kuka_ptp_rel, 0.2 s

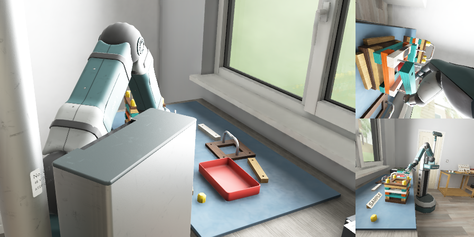R joints 76 49 95 -31 -66, 215 -706 160, -37 -75 -54, 88 -48 6, 31, tips 15 15 124, 15 79 126, 6 44 74. Torso joints 663. Base. Camera -387 410 714, 44 -81 -38, -87 -48 3

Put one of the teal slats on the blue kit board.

PTP_REL {A1 0.07, A2 0.01, A3 0.08, A4 -0.11, A5 0.10}
GRIP(23.7)
SET_thumb({thumb_x 0.2, thumb_y 6.3, thumb_z -0.2})
SET_index({index_x 0.1, index_y -5.5, index_z 0.0})
